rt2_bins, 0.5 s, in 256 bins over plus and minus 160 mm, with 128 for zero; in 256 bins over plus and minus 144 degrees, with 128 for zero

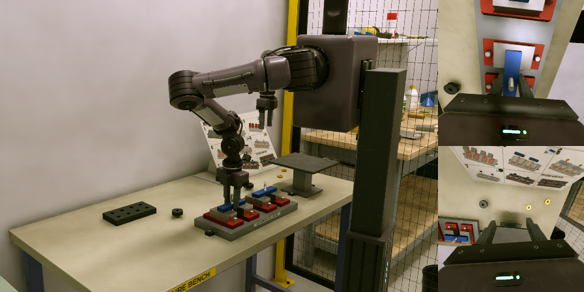R 459 -396 1108, 0 0 -100, 0 -100 0, 66. L 336 97 931, 0 -1 -100, -98 18 0, 30. Base. Camera -382 1336 1500, 51 -82 -25, -85 -53 1

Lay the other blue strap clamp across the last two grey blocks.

0 128 128 128 128 128 128 154 128 128 126 128 128 128 144 128 128 128
